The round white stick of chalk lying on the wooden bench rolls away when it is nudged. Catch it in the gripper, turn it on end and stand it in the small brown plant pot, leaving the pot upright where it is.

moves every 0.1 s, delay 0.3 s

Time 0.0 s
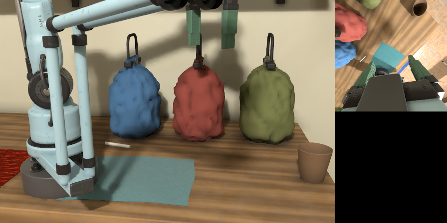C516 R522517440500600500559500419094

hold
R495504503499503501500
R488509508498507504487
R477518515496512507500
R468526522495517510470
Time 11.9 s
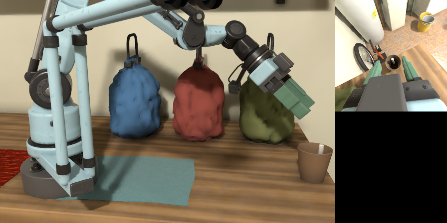C516 R573549430565567466454500411060

done
